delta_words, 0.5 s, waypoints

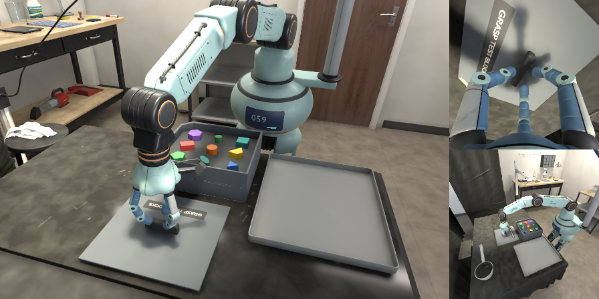R -127 464 488, -1 100 -1, -26 -1 -96, 33, tips 0 -24 147, 21 12 146, -21 12 146. Base. Camera 1280, 1 51 86, 100 -3 0

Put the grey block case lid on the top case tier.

R left 1 down 26 tipaway 0 open 1t500500500i500499500m500500500 B500500500
